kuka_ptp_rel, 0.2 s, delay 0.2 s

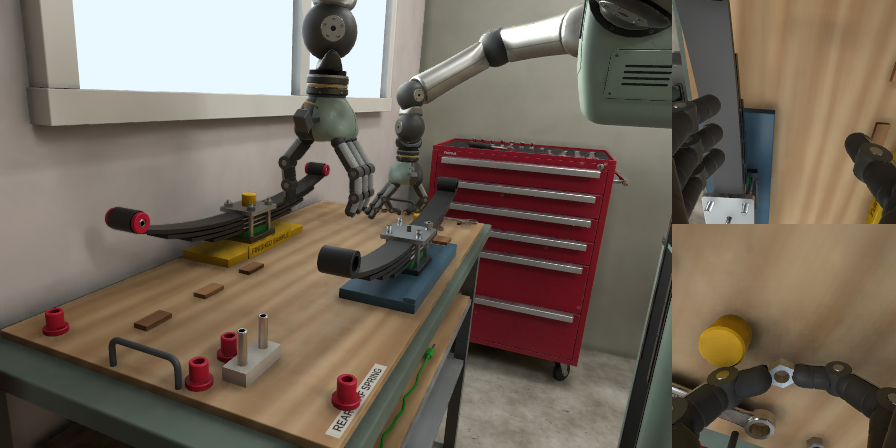R joints 88 47 -117 98 -62 -5 108, 500 -288 32, 0 0 -100, 85 53 0, 13, tips 0 -18 128, 23 92 138, 0 13 130, -23 92 138. L joints 116 58 -124 118 -74 7 -33, 456 317 190, -1 1 -100, 100 0 -1, 93, tips 0 56 145, 23 -54 147, 0 -54 147, -23 -54 147. Torso joints 806. Base. Camera 150 967 343, 39 -89 -26, -91 -41 5

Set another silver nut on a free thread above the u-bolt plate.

R: PTP_REL {A1 0.92, A2 -3.39, A3 1.97, A4 3.95, A5 -2.77, A6 -0.65, A7 5.65}
R: GRIP(0.0)
R: SET_ring({ring_x 0.0, ring_y -3.6, ring_z 2.4})
L: PTP_REL {A1 0.53, A2 0.20, A3 0.77, A4 0.23, A5 -1.02, A6 0.67, A7 0.09}
L: GRIP(93.3)
SET_torso({t1 -7.0})
